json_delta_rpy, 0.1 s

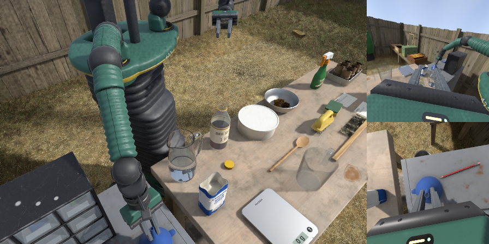R 502 -656 93, 24 -10 -97, -37 -93 0, 17. L 438 74 425, 30 -93 -20, -96 -29 -6, 35. Base. Camera 740 -891 851, -34 65 -68, 90 44 -2

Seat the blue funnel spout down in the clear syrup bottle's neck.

{"right": {"position": {"x": 0.1, "y": 0.5, "z": 0.0}, "rotation": {"roll": -0.2, "pitch": -0.1, "yaw": 0.0}, "grip": 0.13}}
